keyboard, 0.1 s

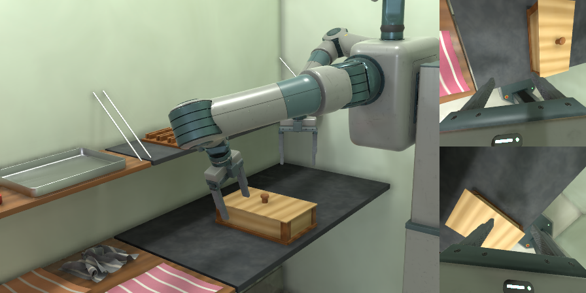R 269 593 1871, -1 100 -1, 98 0 -17, 105. L 26 623 1541, 22 94 26, 60 -34 72, 103. Base. Camera 816, -1 27 96, 100 4 0

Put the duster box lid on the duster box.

R> d15 r3 w7 q4 z4 L> d1 r3 s3 z5
